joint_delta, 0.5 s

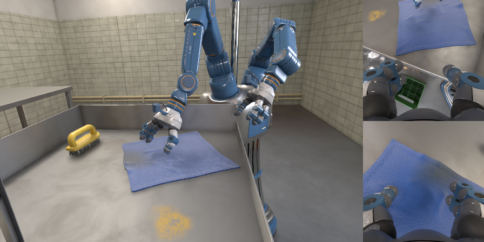R joints 43 25 -21 112 -118 20 -137, 240 -678 988, 3 -64 -77, -99 -14 8, 88, tips 0 -56 116, 15 54 117, -16 54 117. L joints -46 72 2 62 31 44 4, 379 -396 1052, -21 -64 -74, -93 36 -5, 67, tips 0 46 116, 15 -44 117, -15 -44 117. Torso joints 253. Camera 812 -989 1275, -77 56 -32, 60 80 -4

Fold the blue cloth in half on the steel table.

R508551472370909534209484t500509500i500491500m500491500 L411624503377501447547501t500500500i500500500m500500500
